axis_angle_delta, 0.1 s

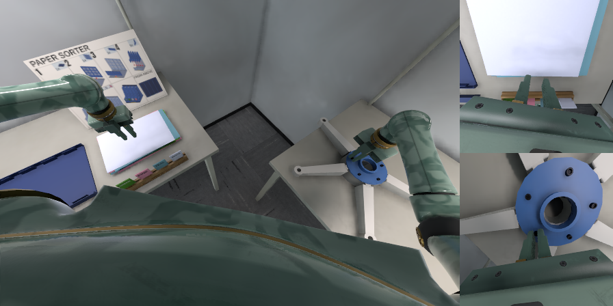R 472 -426 65, -1 0 -100, -84 -54 1, 8. L 365 454 128, 0 0 -100, 53 -85 0, 24. Base. Camera 114 12 617, 45 9 -89, 19 -98 0

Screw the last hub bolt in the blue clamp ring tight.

right position: 0.1 -0.1 0.0; rotation: 0.00 -0.02 -1.00 30.5; gripper: 0.0
left position: 0.1 0.0 0.0; rotation: -0.30 0.89 -0.33 0.1
base: 0.0 0.0 0.0
